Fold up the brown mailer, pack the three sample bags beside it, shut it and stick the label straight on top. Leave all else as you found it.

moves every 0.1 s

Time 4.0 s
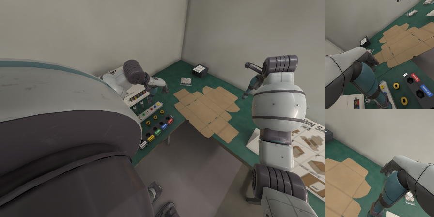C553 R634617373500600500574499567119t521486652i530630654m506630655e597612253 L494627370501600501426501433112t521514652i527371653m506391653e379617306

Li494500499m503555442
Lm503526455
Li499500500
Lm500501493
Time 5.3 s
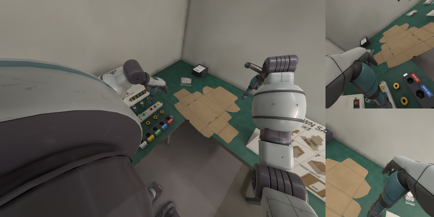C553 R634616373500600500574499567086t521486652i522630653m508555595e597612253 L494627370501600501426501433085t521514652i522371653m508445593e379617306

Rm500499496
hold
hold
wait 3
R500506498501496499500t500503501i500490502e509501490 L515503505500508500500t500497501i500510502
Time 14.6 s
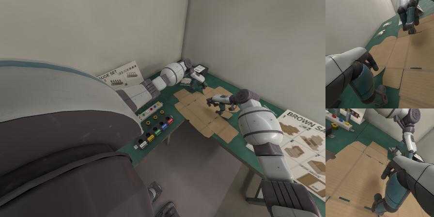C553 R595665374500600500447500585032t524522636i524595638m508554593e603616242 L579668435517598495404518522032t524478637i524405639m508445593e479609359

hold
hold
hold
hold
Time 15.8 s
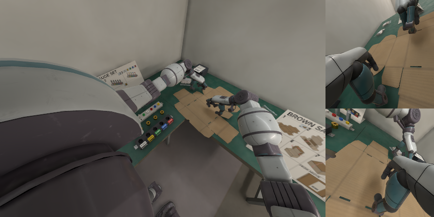C553 R596667374500600500447499585032t524522636i524595638m508554593e602616242 L580670435517598496404517522032t524478637i524405639m508445593e479609359

R500533502 L499504499500502500500
R500530501 L498509497500507500500
R500519501 L499512496500510500500
L499513496500512500500
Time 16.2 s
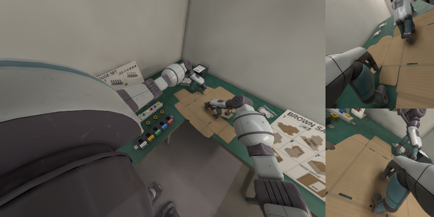C553 R596677375499600501447499585032t524522636i524594637m508554593e599618244 L580672434517598495406518530032t524478637i524405639m508445593e483607360

Rt499500501 L498513497499509501500
R501510499i500501502
Rt500499502 L502502500500501501500
L504501496
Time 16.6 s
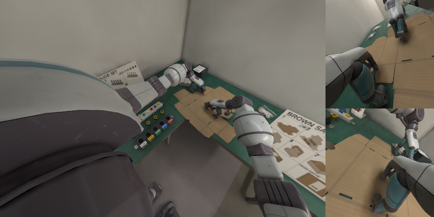C553 R596677376499600501447499585031t524522636i524594637m508554593e599619244 L579676433516598493409517538032t523478636i524405639m508445593e488604361

L507501494
Ri499502503 L508501493
L507501495t501501500
Rt499499502 Lt501500500
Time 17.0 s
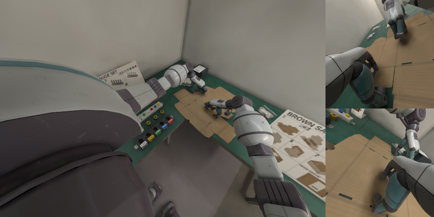C553 R596677376499600501447499585032t524522636i524593637m508554593e599619244 L581675430515599494409517538033t522479637i524405639m508445593e487606360

Ri499503503 L503498498
L504490499t503499500
Ri499504503 L505483498
L506479496t505498499
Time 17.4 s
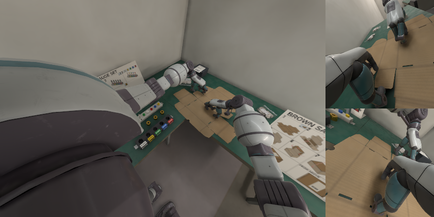C553 R596677375499600501447499585032t524522636i524593638m508554593e599619244 L581671430515599494409517538034t522480638i524405639m508445593e485606360

Rt500499502i499505503 L507480493t504497499e489502502
L510481490t504497498e489503501
Rt500499502 L511484487t504497498
Ri499506503 L513487485
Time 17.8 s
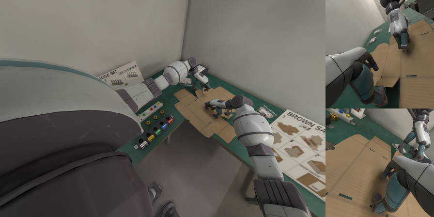C553 R596677375499600501447498585031t524522637i524593638m508554593e600619244 L584663426515599494409516538032t523478636i524405639m508445593e481607360

R501511499 L514490484t504498500
L515494483499500499500
Ri499506502 L515497482t502500501
L516500481
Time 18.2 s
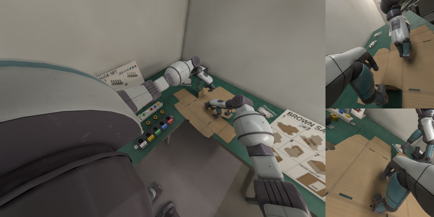C553 R595677376499600501447498585031t524523637i524594638m508554593e599619244 L589658419516599494409517539030t526476635i524405639m508445593e480610359

L516506481
Rt500497501i499506502 L517513479t500502502
L516520480t499503502
Ri499506502 L515525483t498504502
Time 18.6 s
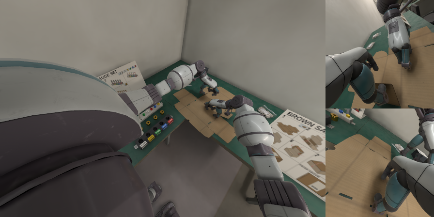C553 R595677375499600501447499585031t524523637i524594638m508554593e599619244 L596662411515599493409517538031t526477637i524405639m508445593e482614355

L512525487
Rt500497501i499507502 L509526490
L506521494t499501500
L503511498
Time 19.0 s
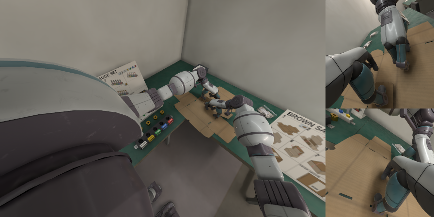C553 R595677375499600501447499585031t524523636i524594638m508554593e599619244 L600672406516598493409517538033t524479637i524405639m508445593e485617352

Ri499507503 L502493497t499500500
Rt499496502 L504471492
L496459493500501500500
Rt498496502i498508503 L478460501500503500500
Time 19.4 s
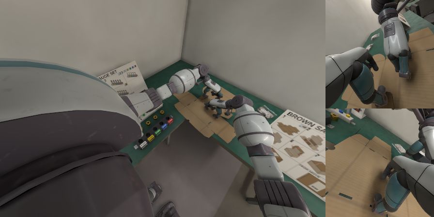C553 R595677375499600501447498585031t524522636i524594638m508554593e599619244 L600661403516598494409517539033t523479637i524405639m508445593e481617353

L463467508499504500500t500499499e467492513
L457470511499503500500
L456476507499499500500
Rt498496501 L456486498498491501500
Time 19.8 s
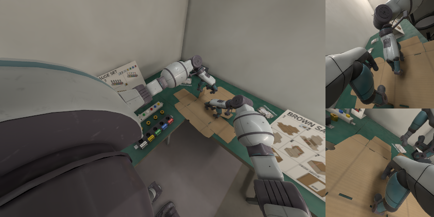C553 R596677375499600501447499585032t523522637i524594638m508554593e599619244 L586649405516598494411517542032t524478636i524405639m508445593e465615357

Rt497496501 L461495491498485501500
L467502486499482500500
Ri499508503 L473506484499481500500
Rt498497501 L476508484499481500500
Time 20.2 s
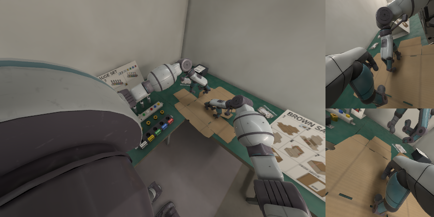C553 R596677375499600501447498585033t522521636i524594638m508554593e599619244 L569647399517599498403517518032t524478636i524405639m508445593e442619351

L477508484499481500500
Rt499498501 L476508484500481500500
L476509483500482500500
Rt499498500 L478511482500482500500
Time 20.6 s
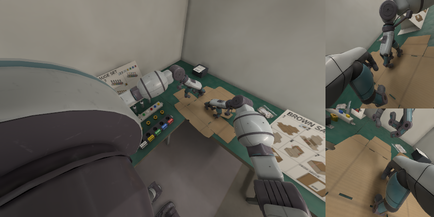C553 R596677375499600502447498585033t522521636i524595638m508554593e599619244 L558649392517598502402517490032t524478636i524405639m508445593e425623342

L479514480500481500500e472516468
Rt499499500 L480517478500481500500e477521462
Rt500499500i498508503 L482523475500481500500e483525455
L484528472500481501500e488529449
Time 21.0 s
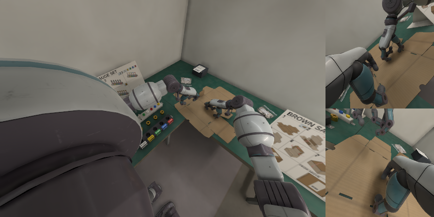C553 R595677375499600502447498585033t522521636i524595638m508554593e599619243 L550656382517598506409518464032t523478636i524405639m508445593e415631327

Rt501500500 L485533469500481501500e494532441
L486536467501481501500
L490529474501485501500
Rt501501500 L496516487
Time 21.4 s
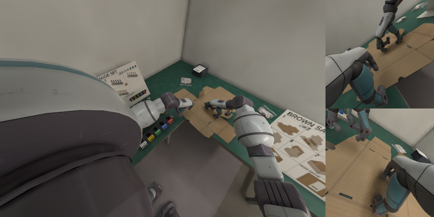C553 R595677375499600502447497585033t522521636i524595638m508554593e599619244 L543668370515598510421518441032t524478636i524405639m508445593e413643302

Rt501501500
Rt501501500 L501503502500500501500
Rt501500500 L500503501
hold
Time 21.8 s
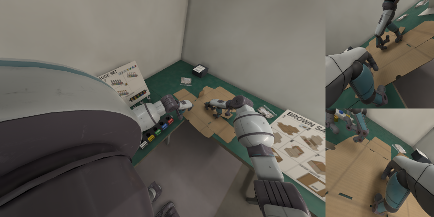C553 R595677375499600502447497585032t523522636i524595638m508554593e599619243 L543669369514598511422518440032t524478636i524405639m508445593e414644300

Rt501500500
hold
L501502502
hold
